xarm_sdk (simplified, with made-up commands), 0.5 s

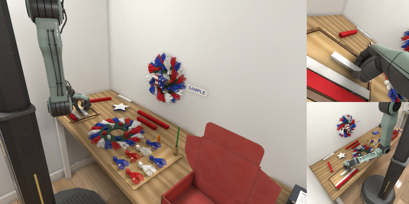R 330 283 832, 4 0 -100, 100 -8 4, 19, tips 20 38 148, 31 76 149, 8 76 149, -13 52 68. Camera -251 -872 1479, 70 59 -41, 66 -75 6
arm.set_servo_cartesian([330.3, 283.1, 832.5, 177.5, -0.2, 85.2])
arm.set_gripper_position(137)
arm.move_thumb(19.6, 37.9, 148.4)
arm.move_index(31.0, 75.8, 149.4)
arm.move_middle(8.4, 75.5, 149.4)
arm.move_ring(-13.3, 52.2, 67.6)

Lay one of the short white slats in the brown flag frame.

arm.set_servo_cartesian([329.6, 280.2, 825.8, 177.4, -0.3, 85.2])
arm.set_gripper_position(153)
arm.move_thumb(19.6, 36.7, 148.5)
arm.move_index(31.0, 77.0, 149.5)
arm.move_middle(8.5, 76.8, 149.7)
arm.move_ring(-13.3, 52.3, 67.6)
